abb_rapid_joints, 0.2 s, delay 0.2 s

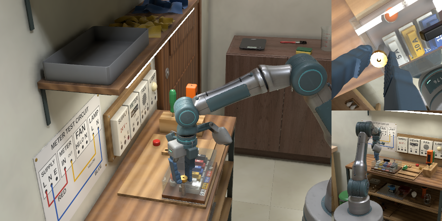R joints 1 25 87 -1 68 -115, 602 -16 101, 0 -1 -100, -91 -42 0, 26. Torso joints 26. Base. Camera 740 1211 984, -5 -89 -45, -100 8 -4
MoveAbsJ [1.2,24.9,87.0,-0.9,67.8,-115.4], vmax, fine, tool0;
g_MoveTo 26.1;
Set_torso [26.2];
Set_base [0.0,0.0,0.0];

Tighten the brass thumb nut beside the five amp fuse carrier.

MoveAbsJ [0.3,24.8,87.2,0.2,67.4,-61.1], vmax, fine, tool0;
g_MoveTo 20.2;
